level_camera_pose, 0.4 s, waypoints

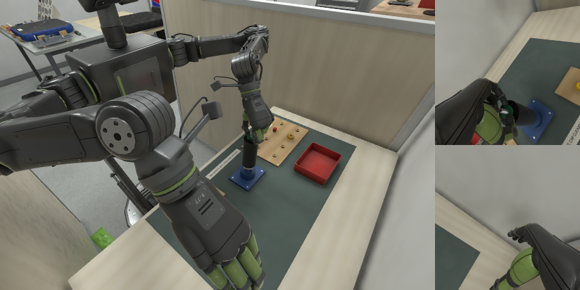R -2 335 131, 0 100 0, 77 0 -64, 96, tips 15 -12 123, 21 106 124, 4 106 125, -13 107 122, -28 104 102. L 95 454 515, -5 100 8, -45 -9 89, 11, tips 18 -29 107, 18 -63 108, 6 -45 65, -10 -41 57, -22 -41 52. Base. Camera 645, -2 68 73, 100 3 0
R500584283500600500577500436096t500500500i500500500m500500500r500500500l500500500 L524613379495600508455491589011t500500500i500500500m500500500r500500500l500500500 B500500500

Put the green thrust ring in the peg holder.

L524604379496600508455491589007t499499498i500505498m500501500r500499501l500500501
